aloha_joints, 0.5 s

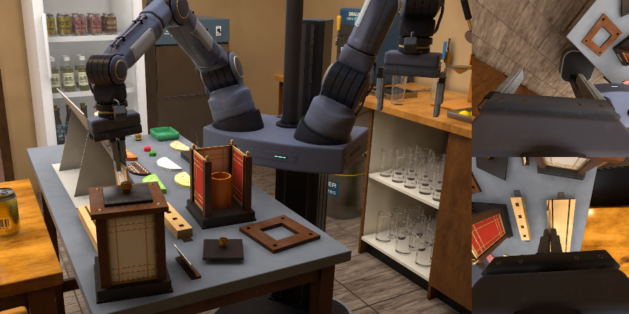R joints -14 56 -15 59 -5 71 -52, 607 -157 191, -6 4 -100, 85 -52 -7, 2. L joints 3 -4 -22 102 -20 73 -21, 321 421 338, 0 0 -100, 0 -100 0, 110. Torso joints 582. Base. Camera 1488 630 584, -84 -46 -31, -48 88 1
[0.055, -0.065, -0.380, 1.783, -0.355, 1.282, -0.359, 1.00, -0.236, 0.975, -0.270, 1.037, -0.084, 1.232, -0.902, 0.02, 0.582, 0.000, 0.000, 0.000]

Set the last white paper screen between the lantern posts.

[0.055, -0.064, -0.380, 1.783, -0.355, 1.282, -0.358, 1.00, -0.356, 0.773, -0.194, 1.221, -0.170, 1.277, -1.102, 0.00, 0.582, 0.000, 0.000, 0.000]
